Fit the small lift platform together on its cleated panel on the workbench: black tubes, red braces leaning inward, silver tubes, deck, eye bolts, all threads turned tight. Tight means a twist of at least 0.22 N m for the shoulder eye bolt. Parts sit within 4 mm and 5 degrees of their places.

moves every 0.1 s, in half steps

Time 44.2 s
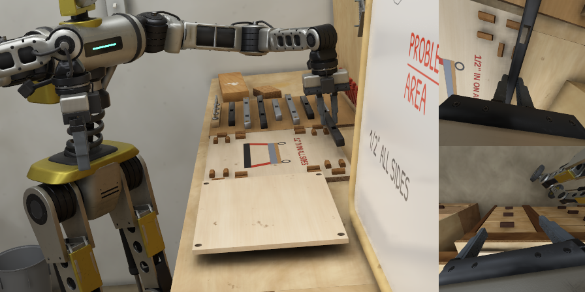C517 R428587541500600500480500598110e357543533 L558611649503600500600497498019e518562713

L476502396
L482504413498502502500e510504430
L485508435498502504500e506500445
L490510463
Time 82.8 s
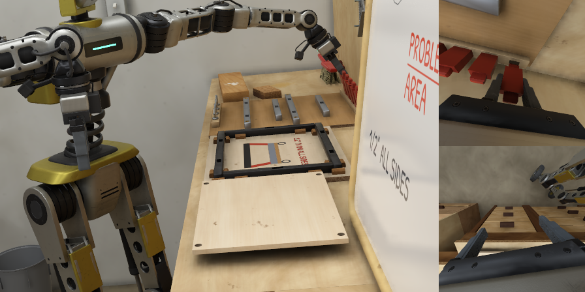C517 R428587541500600501480499598110e357544533 L591603772553585499502500600038e494546750

L475444497500502500500
L463450490
L453458473500506500500
L450470449500514500500e439476531
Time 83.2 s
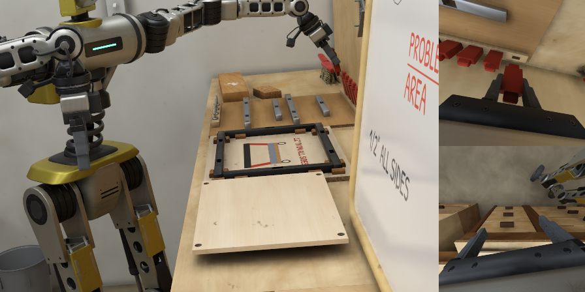C517 R428587541500600500480500598110e357544533 L584592769553585498504500600038e484540756

L453484423500520500500
L458496400500524500500
L461502384498528500500
L460504378498530500500
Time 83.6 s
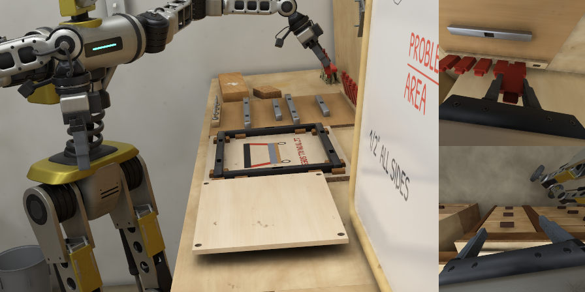C517 R428587541500600501480499598110e357544533 L574591749552585489521499598038e474536760

L460506376498530500500
L462506376500530500500
L462504378500530500500
L460504378500532500500
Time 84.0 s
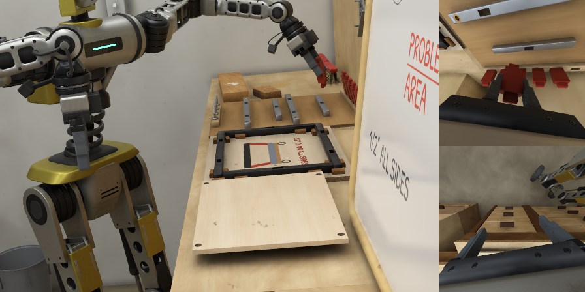C517 R428587541500600500480499598110e357544533 L566593723548585478542499591038e473535760

L460504378498532500500
L460506378498530500500e525516493
L460506378500530500500
L460504380500530500500
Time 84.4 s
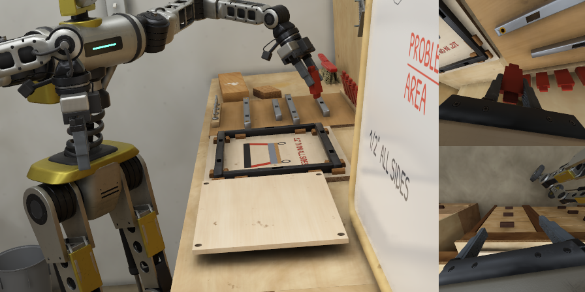C517 R428587541500600500480500598110e357543533 L557594696542585467562500578038e479537759

L460506380498530500500
L460506380498530500500
L458504380500530500500
L458504380500528500500
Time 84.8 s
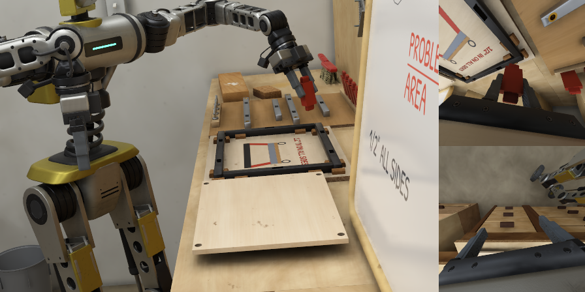C517 R428587541500600500480499598110e357543533 L550596673534585460576500565038e491543752

L458504380500528500500
L458504382498530500500
L458504382498530500500
L458506382500530500500
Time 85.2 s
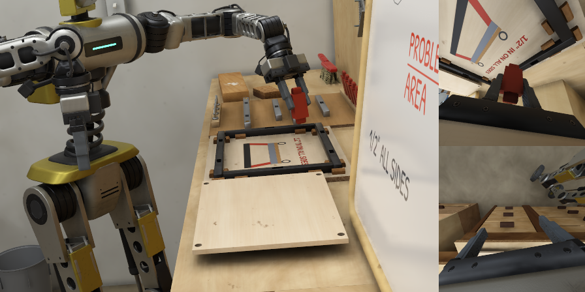C517 R428587541500600500480500598110e357543533 L540597644523585452590500544038e505552739

L458504380500530498500e558534411
L458504382498530498500
L458504382498530500500
L459506384500530500500
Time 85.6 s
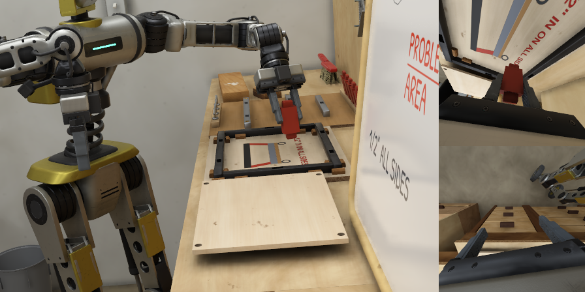C517 R428587541500600500480500598110e357544533 L531599618512585448597500522038e517560718

L459506386500528500500
L461506392500526500500
L468508411498522500500e508508414
L476512434498516500500
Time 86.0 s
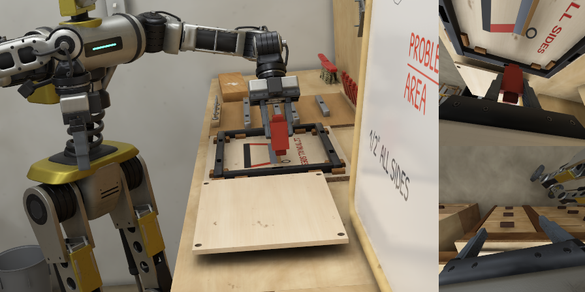C517 R428587541500600500480499598110e357543533 L522601595501585447600500503038e521564695

L486512461498510498500
L492508483500506498500
L498504496500502500500
L500500500
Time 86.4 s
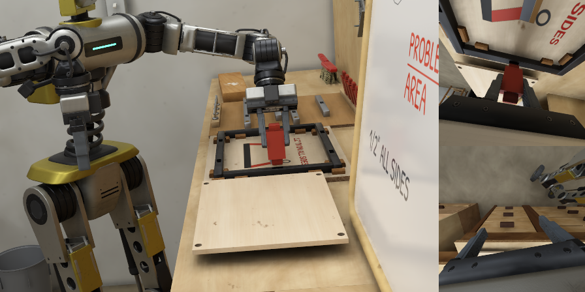C517 R428587541500600501480499598110e357543533 L520604589499585447600500497038e521565690

hold
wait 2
L500500500
L500502500
L498504500
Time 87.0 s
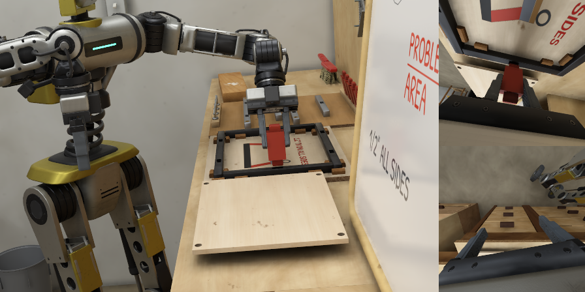C517 R428587541500600501480499598110e357543533 L520604589499585447600500498038e520565690

L498506500
L498510500
L500514500
L500516500
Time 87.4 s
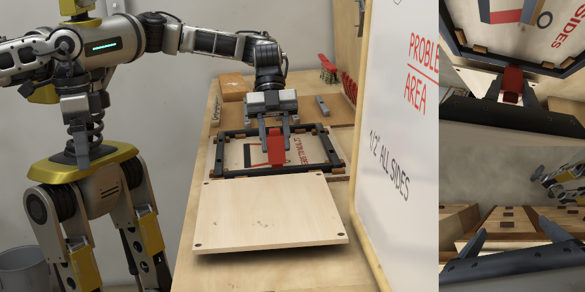C517 R428587541500600501480499598110e357543533 L520607589499585447600500498038e520566690

L500514500
L500510500
hold
L500500502
hold
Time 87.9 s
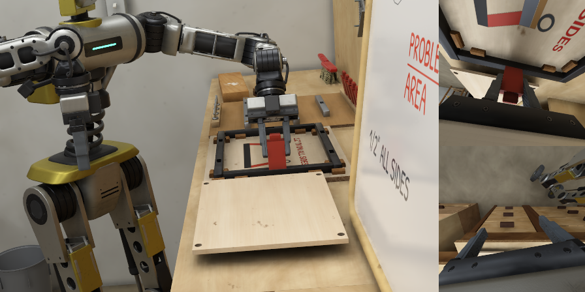C517 R428587541500600501480499598110e357543533 L520609589499585447600500498038e520568690

hold
L500502500500500500513
hold
hold
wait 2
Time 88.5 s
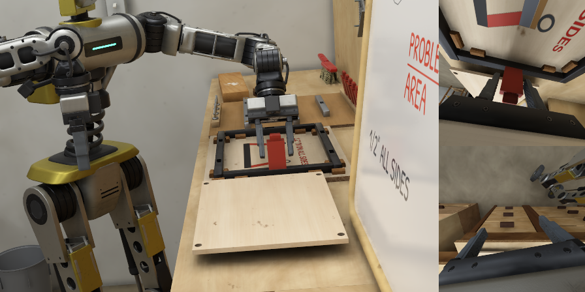C517 R428587541500600501480499598110e357543533 L520609589499585447600500498051e520568690

hold
L500494502
L501486506
L501474508
L499462510500498500500
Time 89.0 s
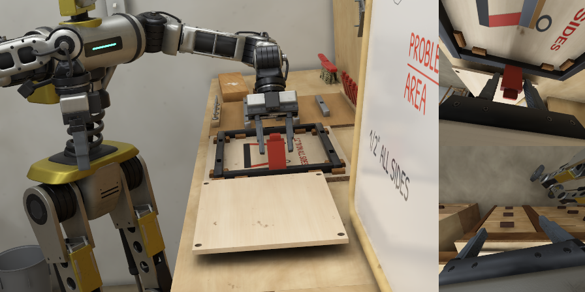C517 R428587541500600501480499598110e357543533 L520606590499585447600500498051e520567691

L504454520500496500500
L512454535500492500500
L521462556500486500500
L529474575500480500500
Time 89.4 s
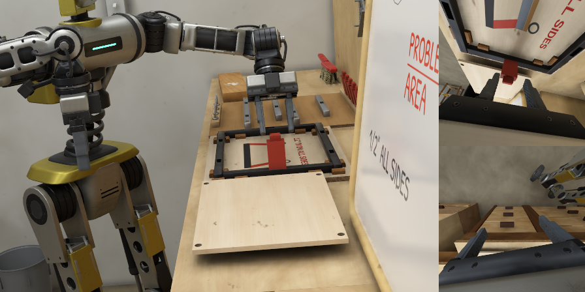C517 R428587541500600501480499598110e357543533 L523597597502585447600500504051e521562698

L539488594500474500500
L545498608500470502500e479476601
L545500614500470502500
L543500616502470500500
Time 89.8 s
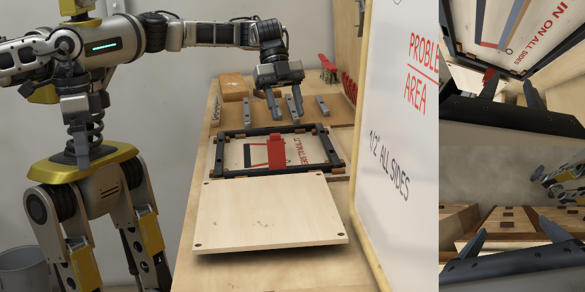C517 R428587541500600501480499598110e357544533 L532595620513584448597500525051e516558719

L543502616502468500500
L545502614500468500500
L545502616500468500500
L545502616500468500500
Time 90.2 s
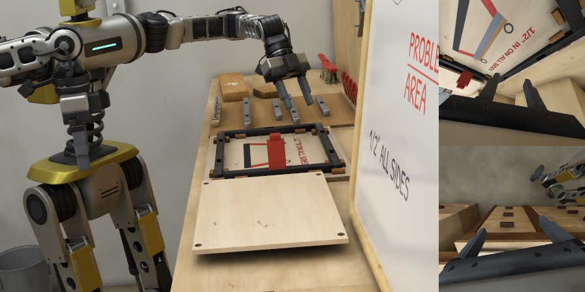C517 R428587541500600501480499598110e357544533 L540596642524585452589500545051e505551739

L545502616500470500500
L543502616500470500497
L543500616502468500500
L545500616502468500500
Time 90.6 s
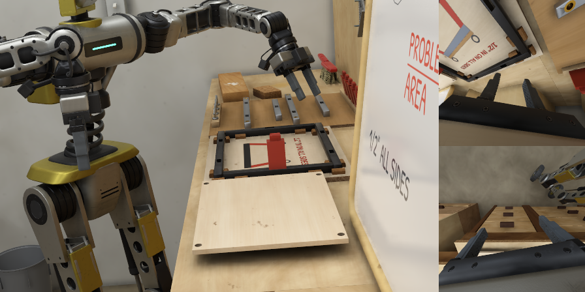C517 R428587541500600501480499598110e357544533 L551596671536585460574500567048e491543752

L545502616500468502500e451478530
L544502618500468500500
L544500618500468500500
L542502618500468500500
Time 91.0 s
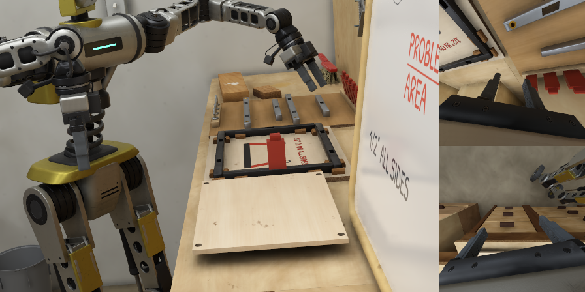C517 R428587541500600501480499598110e357544533 L561596696544585470556500583048e481538757

L543502616500468500500
L544502618502468500500
L544500618502468500500
L542500618500468500500e496506502
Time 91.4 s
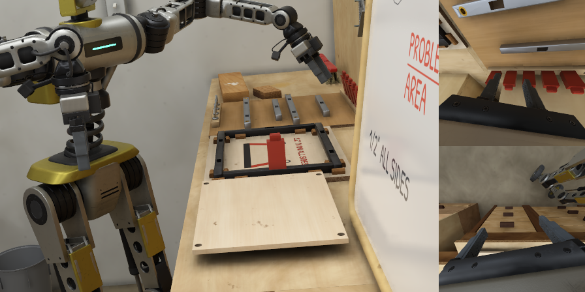C517 R428587541500600501480499598110e357544533 L570596722550585481535500594048e477536759

L542502618500468500500
L541502616502470500500
L540506606502472500500
L539510590500474500500
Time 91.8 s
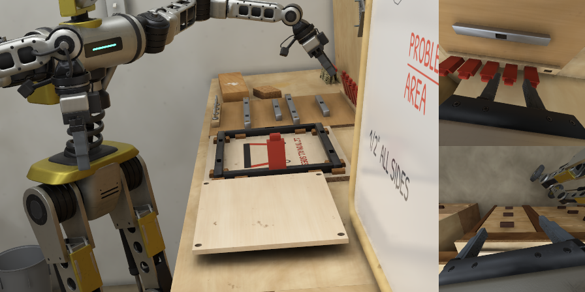C517 R428587541500600501480499598110e357544533 L579597747552585493513500599048e480538758

L534516567500482500500
L527520543502488500500
L519518522
L511514507
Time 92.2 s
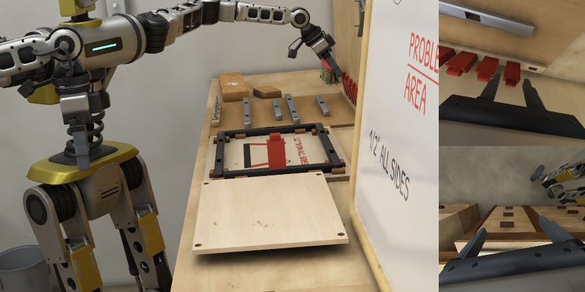C517 R428587541500600501480499598110e357544533 L585601757553585499503500600048e485541756

L506508501
hold
hold
hold
L504506498
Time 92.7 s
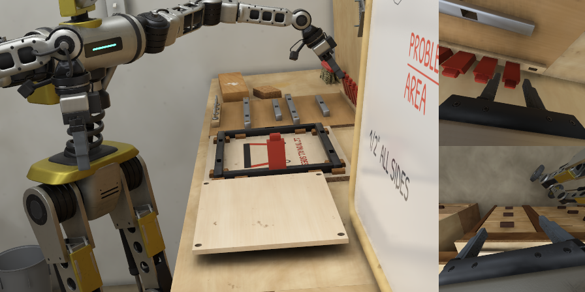C517 R428587541500600501480499598110e357544533 L586602757553585499503500600048e486541755

L510514497500498500500
L516524498
L518530500500500498500
L518528498
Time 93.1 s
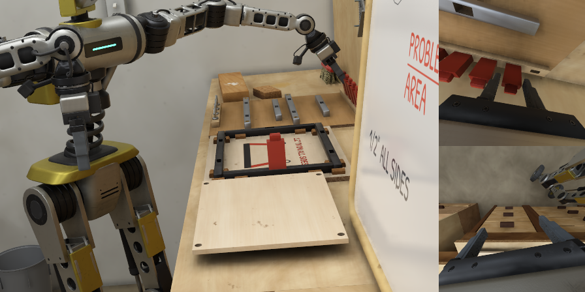C517 R428587541500600501480499598110e357544533 L589607757553585499502500600048e489543753

L516524500
L510516499
L504508500
hold
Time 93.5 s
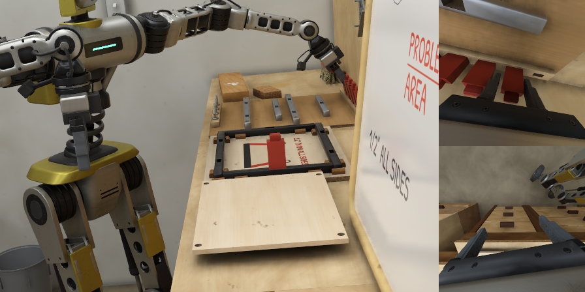C517 R428587541500600501480499598110e357544533 L591610757553585499502500600048e492545751

hold
L500500500500500500460
L500500500500500500460
L500500500500500500460
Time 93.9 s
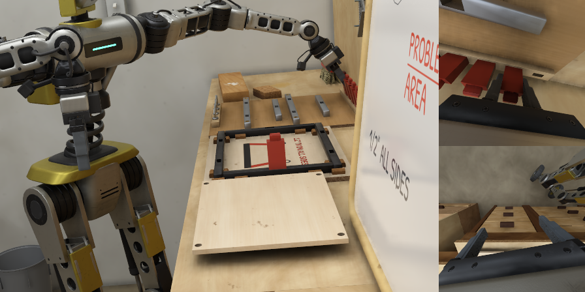C517 R428587541500600501480499598110e357544533 L591610757553585499502500600038e492545751

L500500500500500500490
L500500500500500500490
L500500500500500500490
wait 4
L500494500
L500486500
L502470500
L500458500
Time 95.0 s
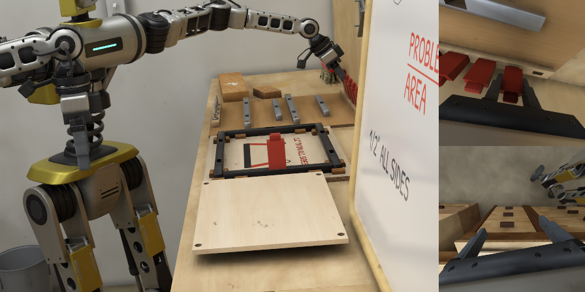C517 R428587541500600501480499598110e357544533 L591608757553585499502500600038e492545752

L494446501
L486440500
L476438499
L467438494
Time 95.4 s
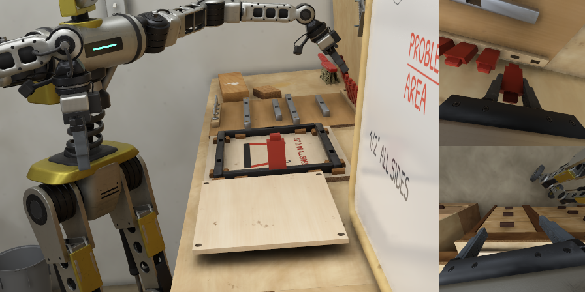C517 R428587541500600500480499598110e357544533 L588596757553585499502500600038e487542754

L461446478
L459460456e464482518
L463478426e471490513
L469492403
